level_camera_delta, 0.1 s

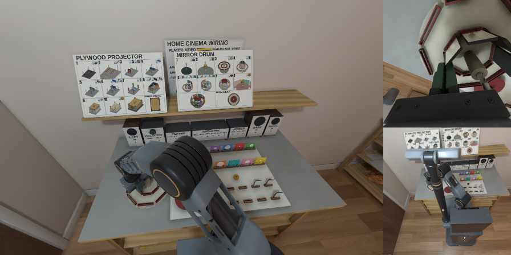R -245 635 344, -3 100 3, 63 0 77, 3. Base. Head -6 39. Camera 740, 0 63 78, 100 0 0

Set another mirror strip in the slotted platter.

R499503501497500497497 B500500500
